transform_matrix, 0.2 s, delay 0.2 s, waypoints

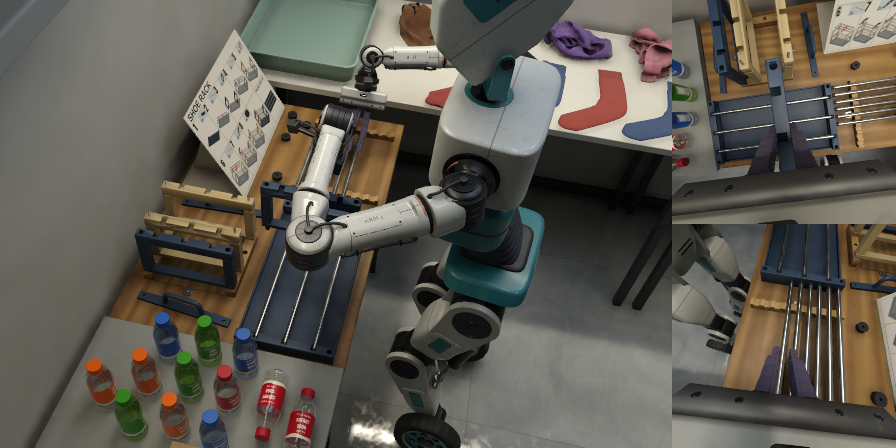R 422 -239 795, -7 52 -85, 99 15 1, 18. L 401 160 964, 20 4 -98, 15 -99 0, 24. Base. Camera -28 1222 2174, 21 -63 -75, -93 -37 4
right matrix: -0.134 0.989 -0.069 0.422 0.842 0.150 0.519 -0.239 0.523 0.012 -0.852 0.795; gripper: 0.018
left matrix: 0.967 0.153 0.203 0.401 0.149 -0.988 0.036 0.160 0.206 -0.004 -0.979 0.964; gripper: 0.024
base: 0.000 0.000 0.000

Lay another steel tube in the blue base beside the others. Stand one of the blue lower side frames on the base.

right matrix: -0.129 0.989 -0.076 0.422 0.845 0.150 0.514 -0.246 0.520 0.002 -0.854 0.777
left matrix: 0.969 0.152 0.194 0.404 0.149 -0.988 0.032 0.100 0.197 -0.003 -0.980 0.922; gripper: 0.000
